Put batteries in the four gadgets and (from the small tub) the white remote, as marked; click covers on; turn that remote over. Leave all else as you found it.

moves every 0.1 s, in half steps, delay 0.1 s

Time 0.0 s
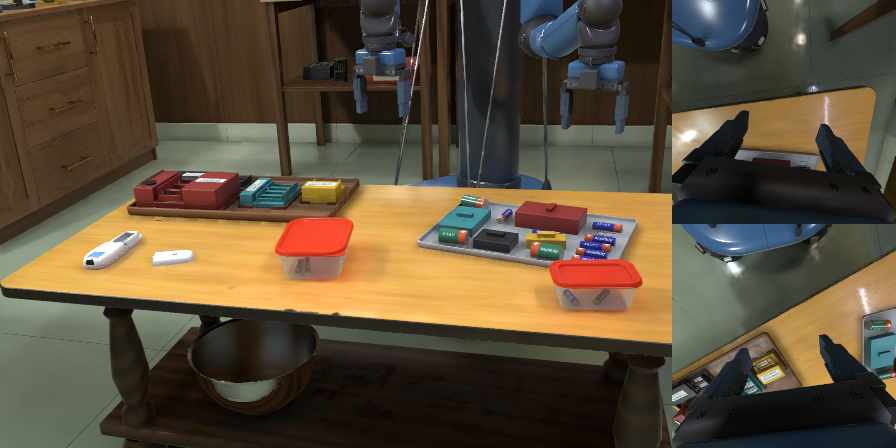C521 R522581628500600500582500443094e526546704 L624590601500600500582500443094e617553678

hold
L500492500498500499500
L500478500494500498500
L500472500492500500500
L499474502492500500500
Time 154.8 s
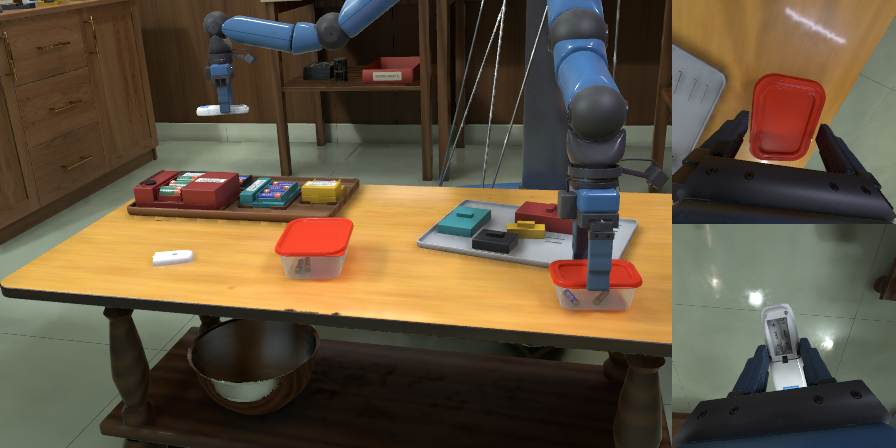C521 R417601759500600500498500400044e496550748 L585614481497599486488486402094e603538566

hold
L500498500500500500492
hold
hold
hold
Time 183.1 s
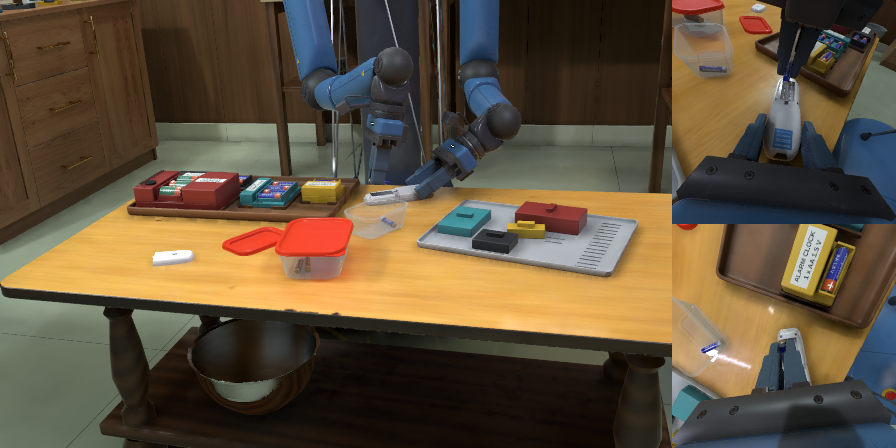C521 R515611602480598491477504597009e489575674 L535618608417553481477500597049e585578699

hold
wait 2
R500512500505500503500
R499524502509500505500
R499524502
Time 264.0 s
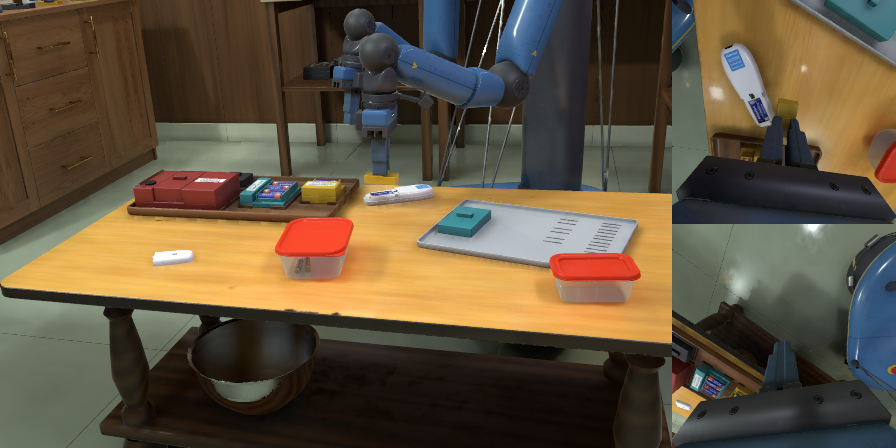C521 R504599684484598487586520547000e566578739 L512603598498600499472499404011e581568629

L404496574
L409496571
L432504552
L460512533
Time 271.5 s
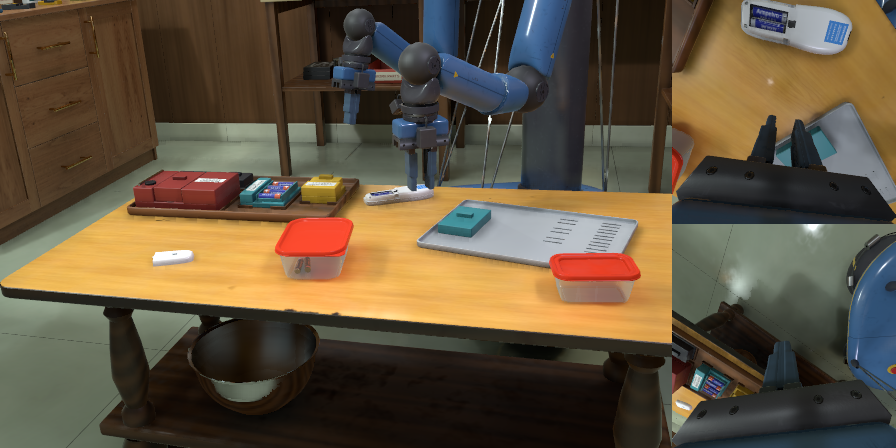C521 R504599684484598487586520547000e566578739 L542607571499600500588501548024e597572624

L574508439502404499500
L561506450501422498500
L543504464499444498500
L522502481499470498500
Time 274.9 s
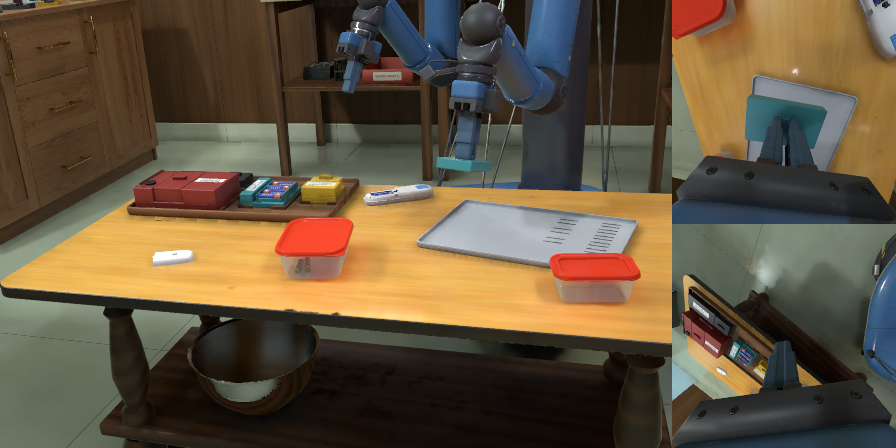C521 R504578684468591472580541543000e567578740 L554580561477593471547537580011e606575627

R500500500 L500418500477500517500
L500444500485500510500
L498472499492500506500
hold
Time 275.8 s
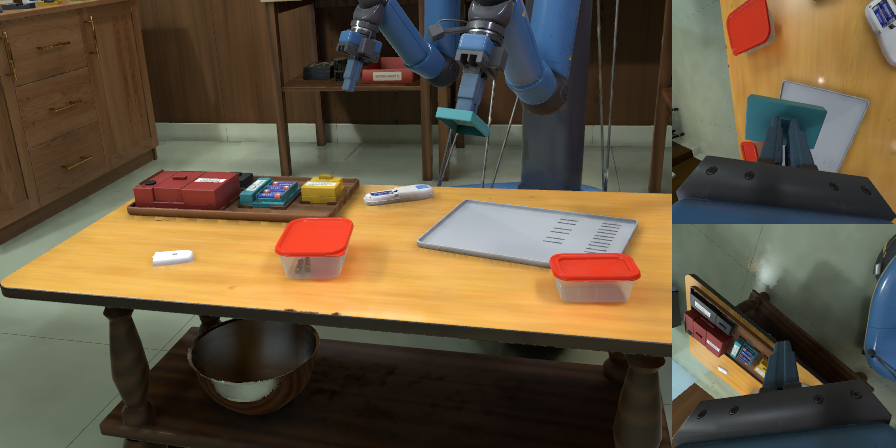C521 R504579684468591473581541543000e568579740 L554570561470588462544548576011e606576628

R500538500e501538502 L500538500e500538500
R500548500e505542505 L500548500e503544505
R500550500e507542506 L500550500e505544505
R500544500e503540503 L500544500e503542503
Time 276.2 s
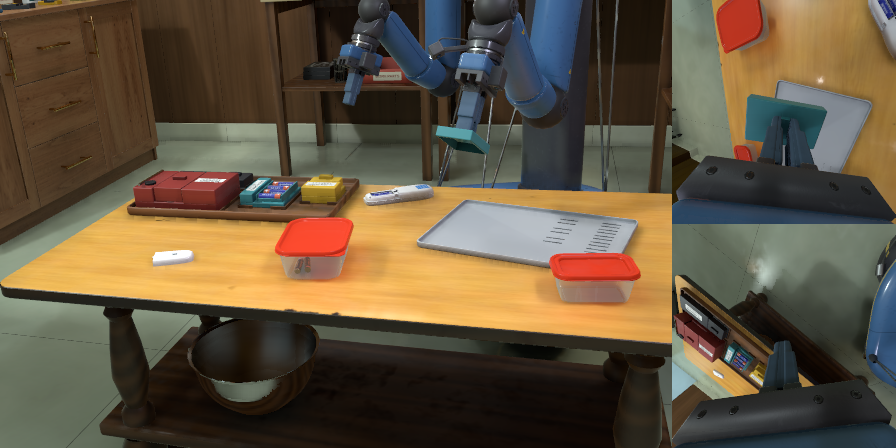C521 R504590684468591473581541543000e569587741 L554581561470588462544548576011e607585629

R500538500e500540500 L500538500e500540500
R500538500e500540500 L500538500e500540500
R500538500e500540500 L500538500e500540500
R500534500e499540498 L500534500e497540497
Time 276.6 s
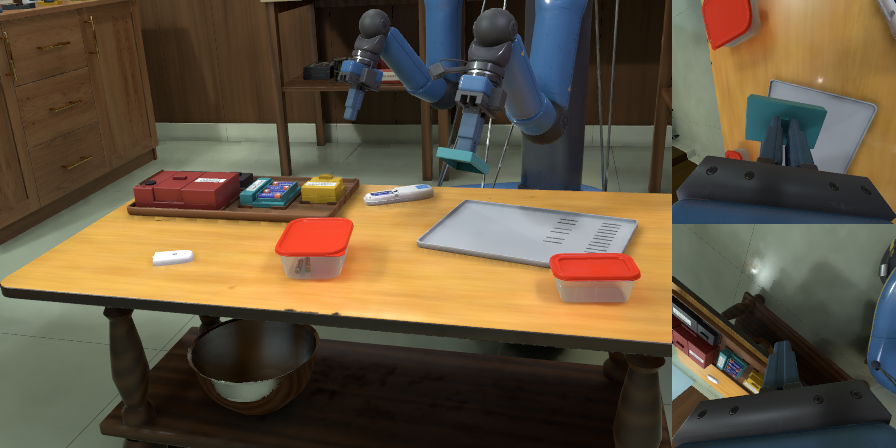C521 R504599684468591473581541543000e569596741 L554591561470588462544548576011e607593629

R502522501e491538494 L500522500e492534492
hold
R500500500
hold
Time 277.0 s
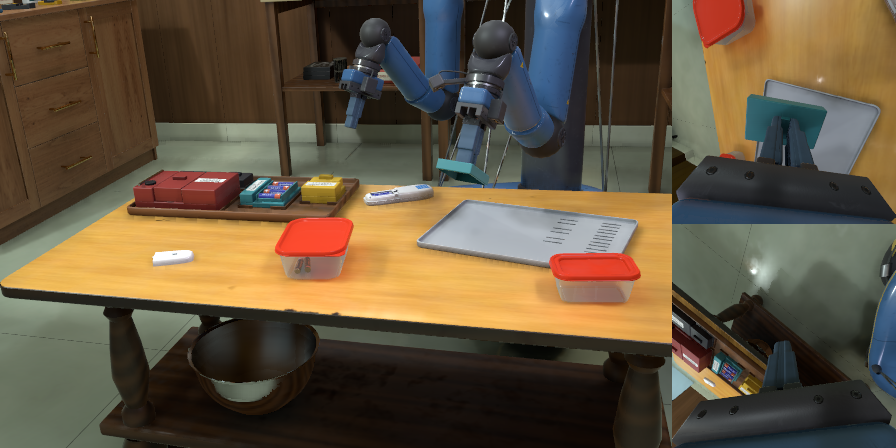C521 R504601684468591473581541543000e567601740 L554592561470588462544548576011e606598627

hold
hold
L475502516502498501500
L446504533505496503500
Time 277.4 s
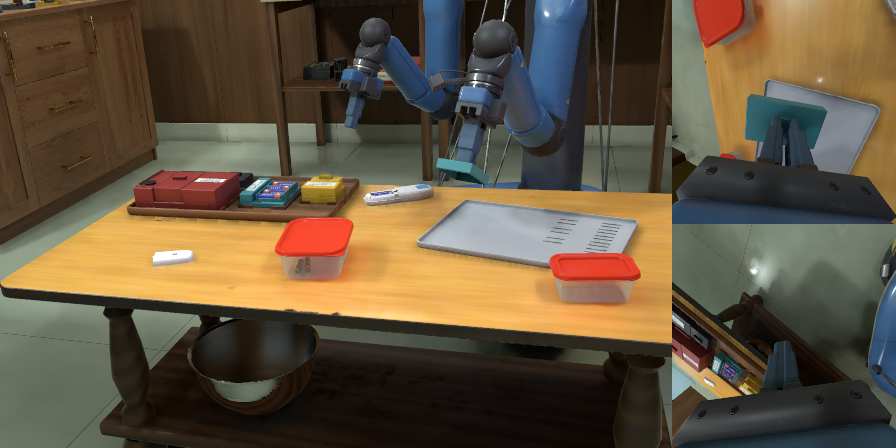C521 R504601684468591473581541543000e567601740 L552593562470588462543548577011e605597628

L419506547511496507500
L400508556514496508500
L392508562515496506500
L392508562517496505500
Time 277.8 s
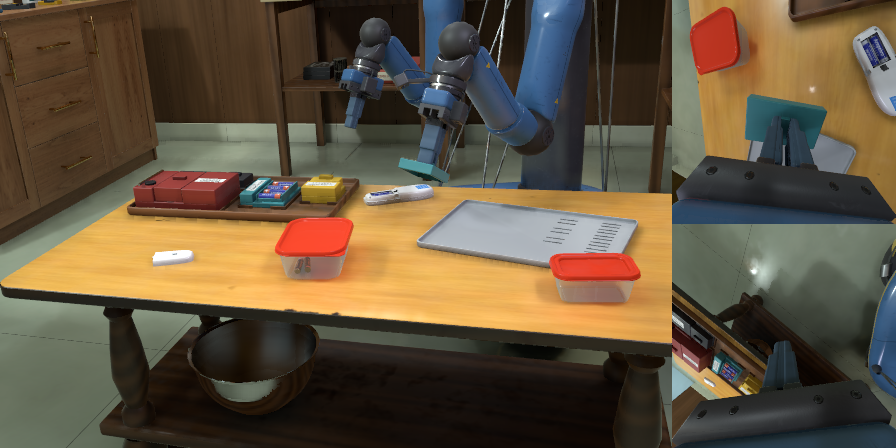C521 R504601684468591473581541543000e567601740 L528595575468590471538541583011e597596628

L392508562518496503500
L392508562518496501500
L392506562517494498500
L393504560518494494500
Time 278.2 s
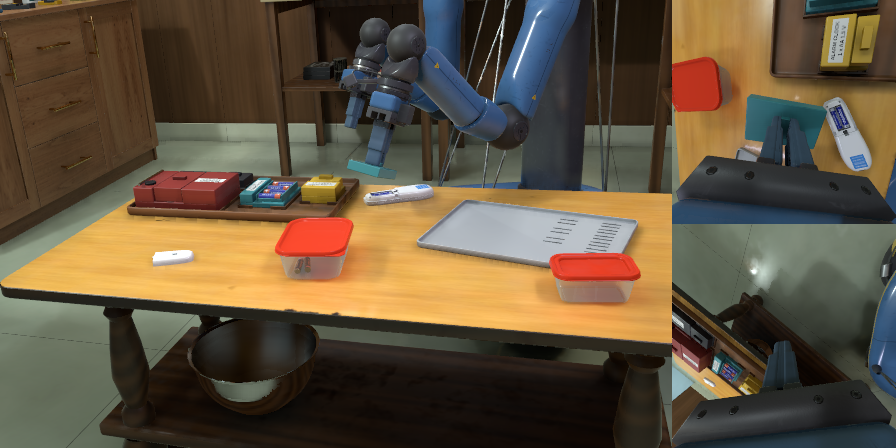C521 R504601684468591473581541543000e567601740 L508596588469593480535530589011e583590627

L393504560519494491500
L395506559518494486500
L405508553516494479500
L417512548515494473500
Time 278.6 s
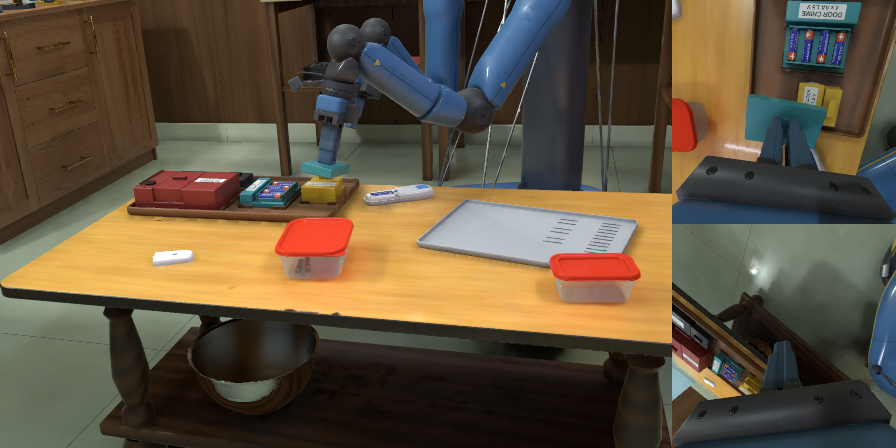C521 R504601684468591473581541543000e567601740 L486598600482598491533514593011e563579627

L422514543513494474500
L425516542509494482500
L425520542506494487500
L437524533504496493500
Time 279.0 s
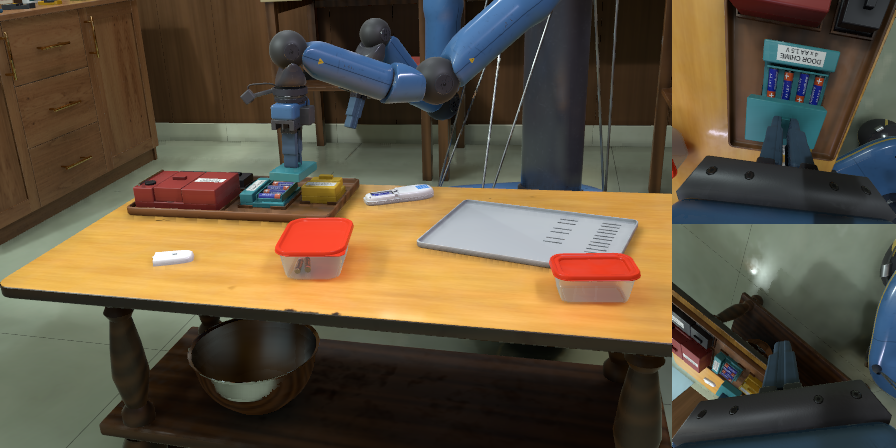C521 R504601684468591473581541543000e567601740 L469602610498600498530502595011e546560629

L456526524503496497500
L477518510
L491506502
hold
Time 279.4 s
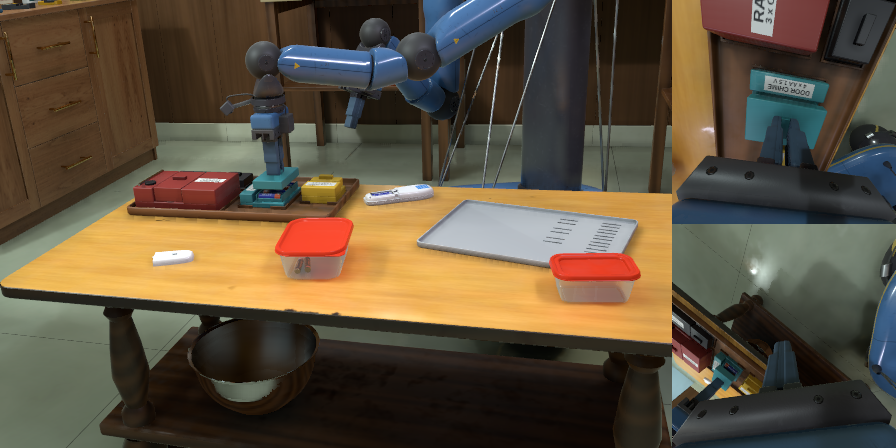C521 R504601684468591473581541543000e568601740 L463606614500600500529501596011e541552630

hold
L500500500
L500500500501500498500
hold
hold
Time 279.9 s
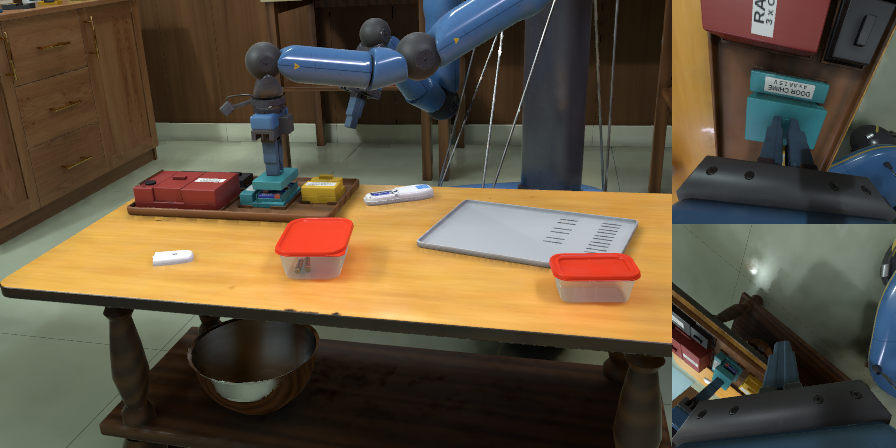C521 R504601684468591473581541543000e568601740 L463606614500600500529500596011e541552629

L502508501
L502516499
L502518499
L500514500501500502500
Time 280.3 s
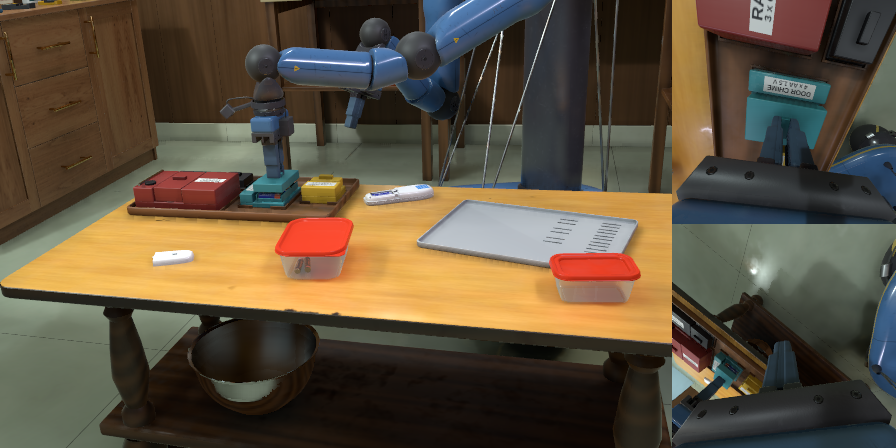C521 R504601684468591473581541543000e568601740 L463609613501600500529500596011e541552629

hold
L500500500500500500500
hold
hold
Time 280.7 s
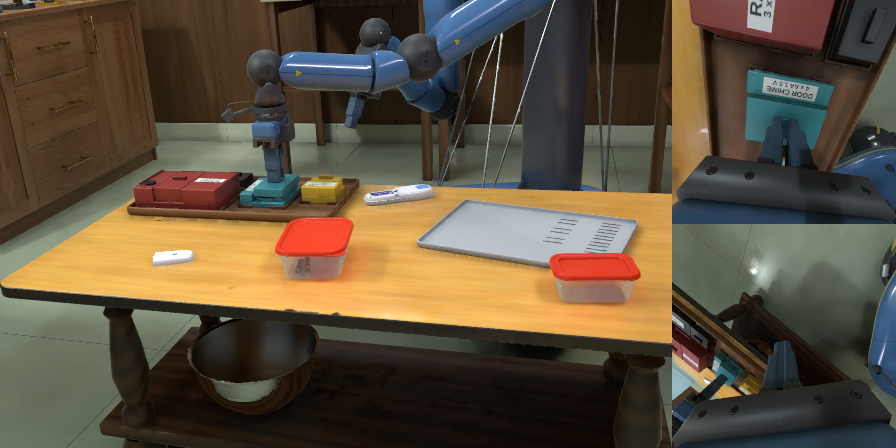C521 R504601684468591473581541543000e568601740 L463610613500600500529500596011e541553629

hold
hold
L500516500
L500530500
L500532500
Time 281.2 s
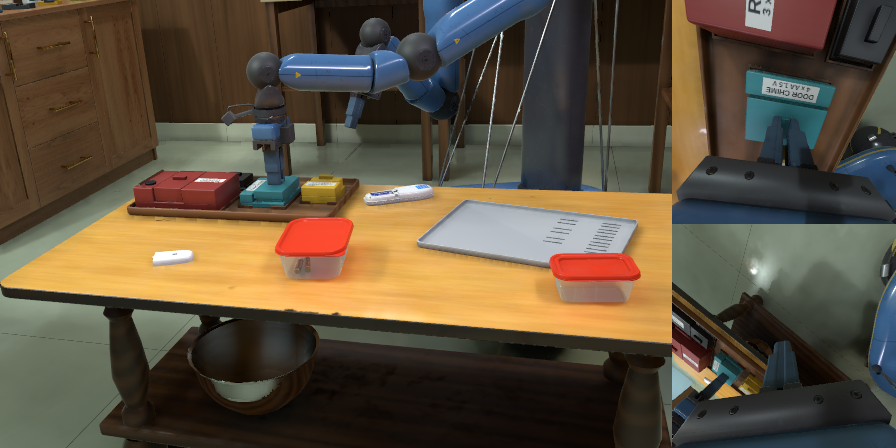C521 R504601684468591473581541543000e568600740 L463613613500600500529500596011e541552629

L502530501
L502532501
hold
hold
L502524501
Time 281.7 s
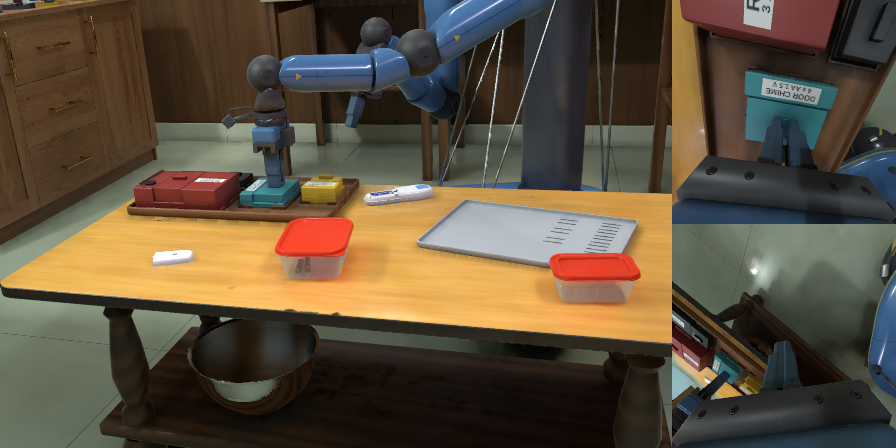C521 R504601684468591472580541543000e568600740 L463613613500600500529500596011e541551629

L502514501
L502506501
L502498501500500500510
L502498501500500500508
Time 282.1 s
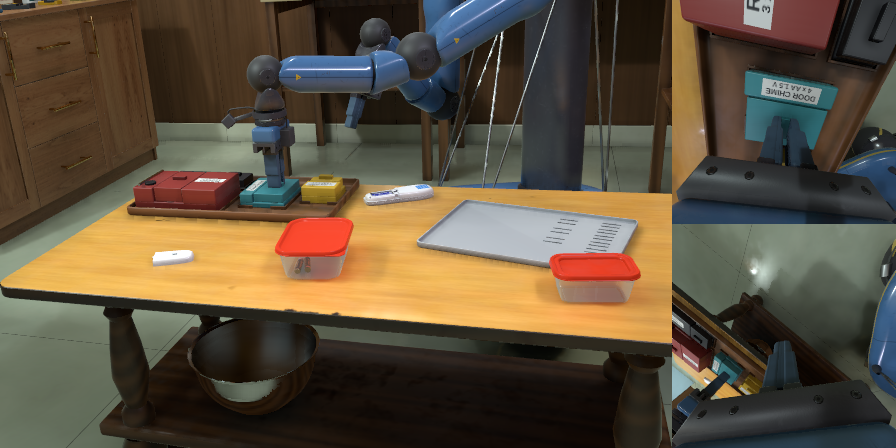C521 R504601684468591473581541543000e567601740 L463613613500600500529500596011e541553629

hold
hold
L500494500
L500476500
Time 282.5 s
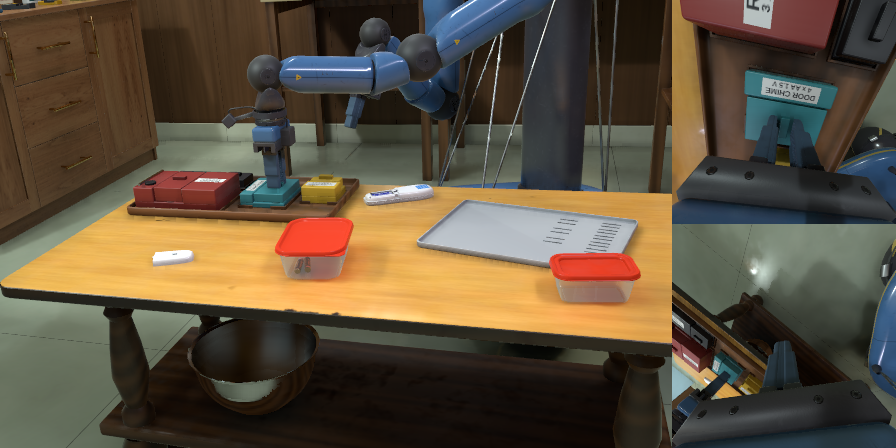C521 R504601684468591473581541543000e567601740 L463612613500600500529500596019e541553629

L500458500
L500452500
L500458500
L500476500
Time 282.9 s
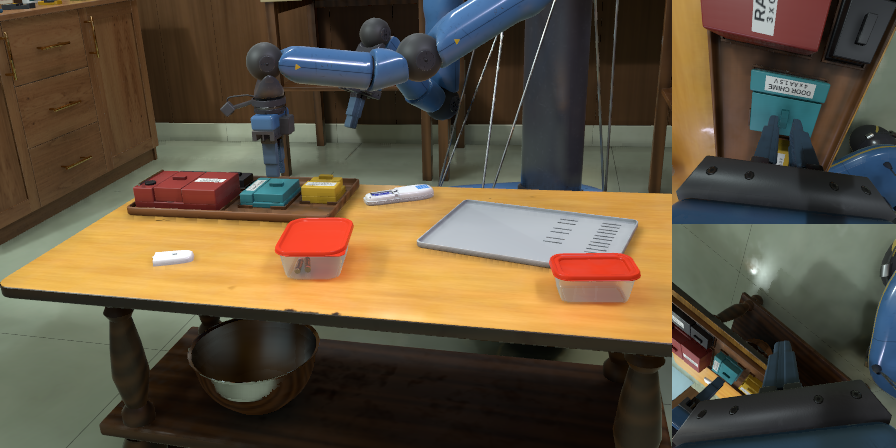C521 R504601684468591473581541543000e567601740 L463603613500600500529500596019e541552629

hold
hold
hold
B501497504
B501493511
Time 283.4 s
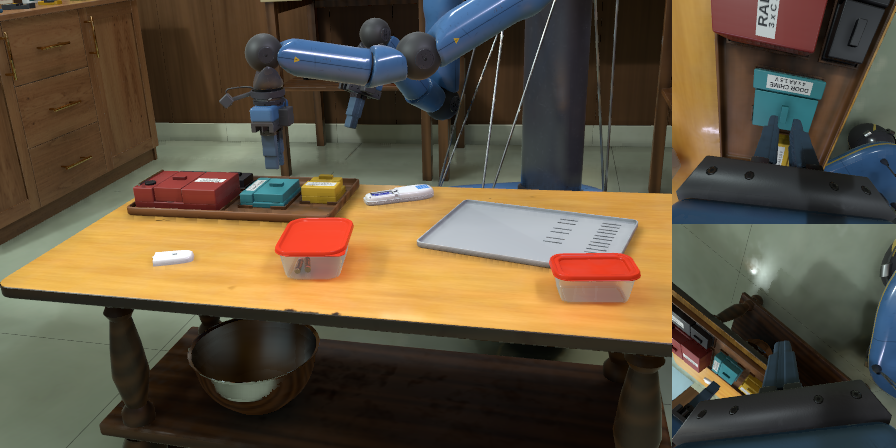C521 R503601684468591472580541543000e567601740 L463602613500600500528500596019e541552629

B502489520
B503484527
B505480534
B506476541
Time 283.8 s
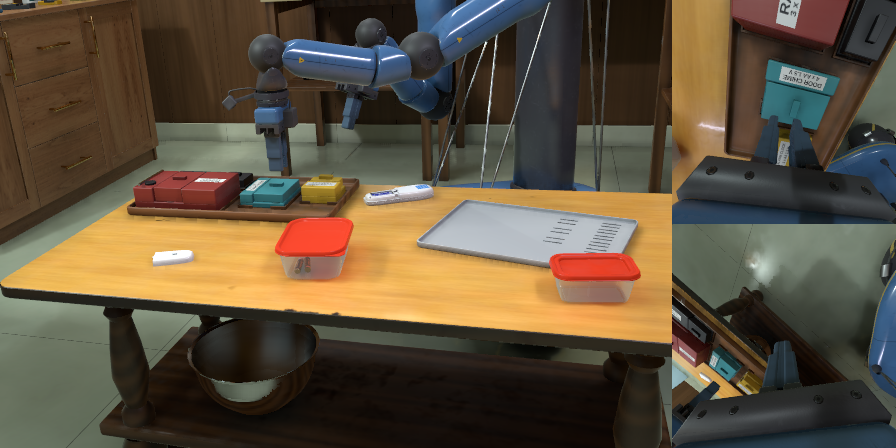C521 R501601681471591470577541549000e560601741 L466602607500600500521500598019e543552629

B507472549
B508468555
B508465561
B509463565
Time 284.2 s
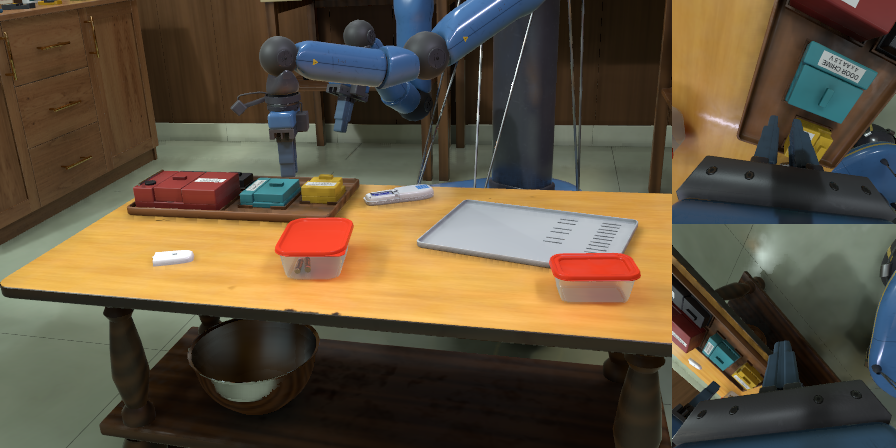C521 R496601673476591466568541561000e544601742 L474602594500600500504500600019e546552629

B510460570
B512458574
B512456577
B512455579
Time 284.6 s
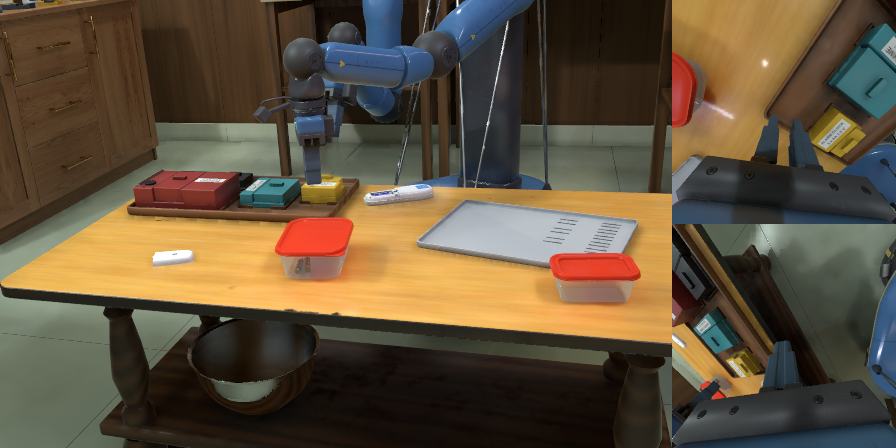C521 R492601661484591461552541575000e523601740 L488602579500600500482500598019e550552629

B512454581
B513453583
B513453582
B513453581
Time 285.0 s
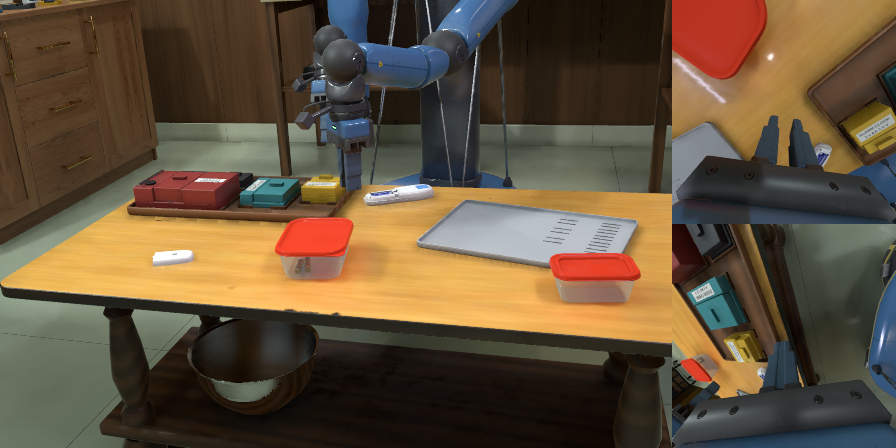C521 R490601645496591458529541586000e501601731 L509602566500600500455500589019e555552631

B512454580
B511456578
B511458575
B511459571
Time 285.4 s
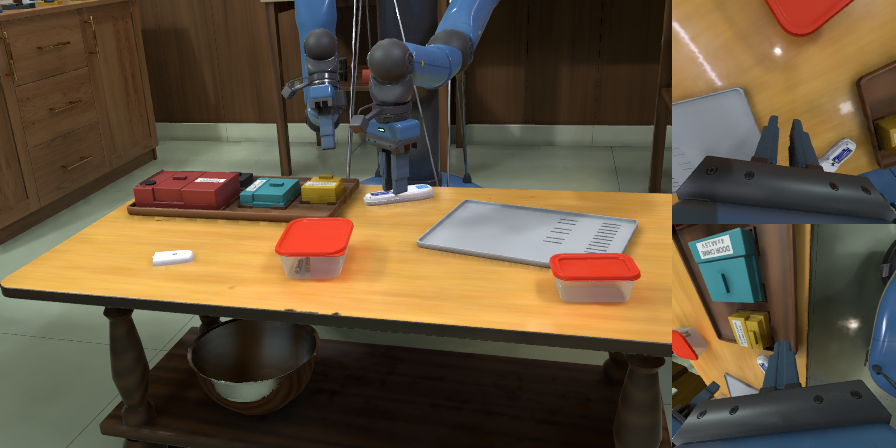C521 R492601634505591458511541591000e483601718 L527602560500600500437500578019e559552633

B510461567
B509465562
B508468556
B507471550
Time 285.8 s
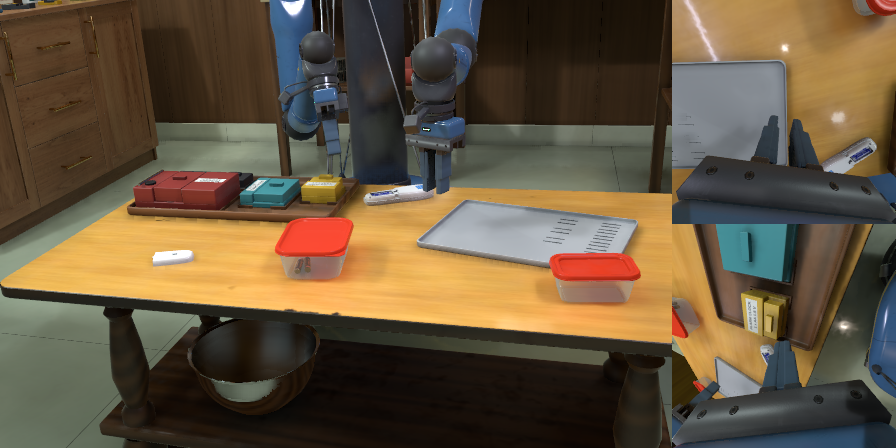C521 R496601624512591460493541591000e470601705 L544602558500600500424500565019e561552636

B505475544
B504479537
B503484529
B503488521
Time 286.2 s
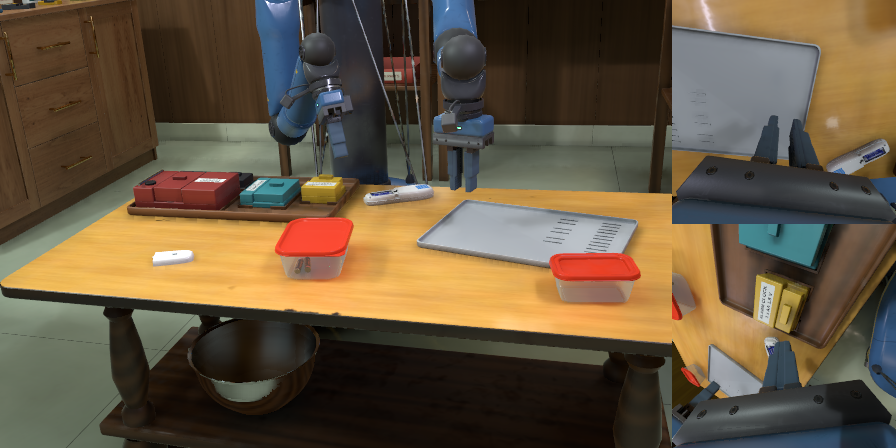C521 R499601618517591462482541589000e464601696 L556602559500600500416500555019e562552638

B502492513
B501496506
hold
hold
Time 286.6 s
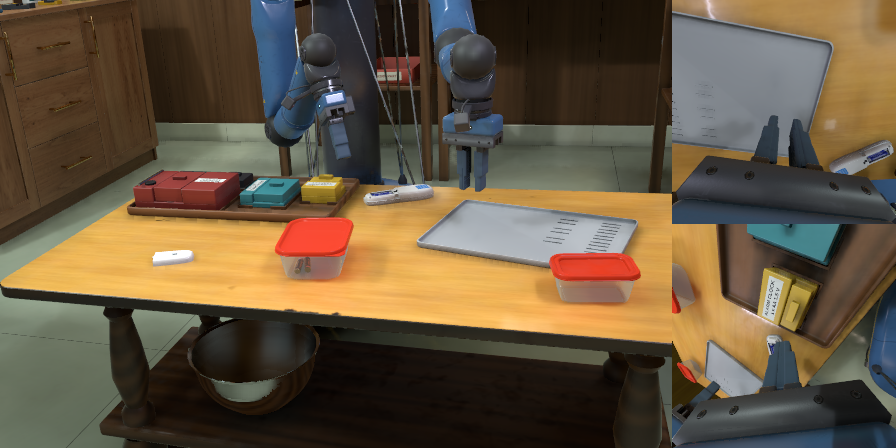C521 R500601617518591462480541589000e463601693 L557602559500600500415500553019e563552638

hold
hold
R499474471494510492500
R493454442490526485540
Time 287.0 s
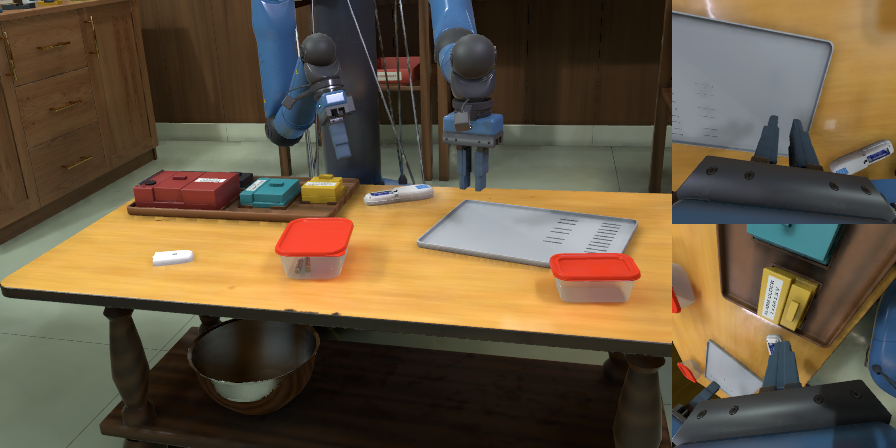C521 R500597613519589458487544589000e464600692 L557602559500600500415500553019e563552638

R452470446499552479540
R414500458511578474540
R404516450516590471540
R410520433516592471540
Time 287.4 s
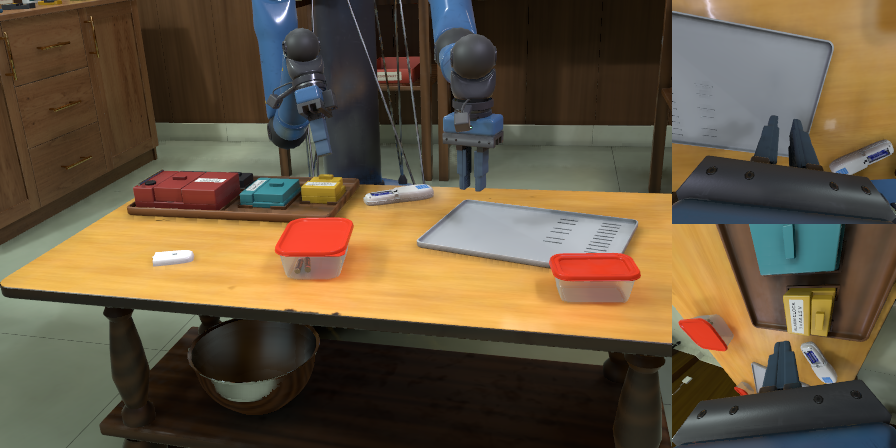C521 R485597603513589456538537585000e465600685 L557602559500600500415500553019e563552638

R413520423516592471540
R413520421516592471540
R415520424515594473532
R415520424515594473500
